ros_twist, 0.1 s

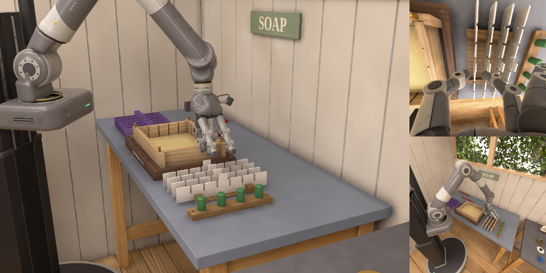R 600 32 115, 7 -9 -99, 59 -80 12, 22, tips 0 -28 176, 30 121 160, 0 18 178, -30 125 157. Base. Camera 886 -1234 575, -21 93 -31, 98 22 -2

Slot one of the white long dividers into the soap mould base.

twist: {linear: {x: 0.002, y: -0.001, z: -0.020}, angular: {x: 0.00, y: 0.00, z: 0.00}}
gripper: {position: 0.015}
thumb: {thumb_x: 0.000, thumb_y: 0.013, thumb_z: -0.010}
index: {index_x: 0.000, index_y: -0.005, index_z: 0.010}
middle: {middle_x: 0.000, middle_y: -0.066, middle_z: -0.020}
ring: {ring_x: 0.000, ring_y: -0.012, ring_z: 0.011}
cmd_vel: {linear: {x: 0.000, y: 0.000}, angular: {z: 0.00}}
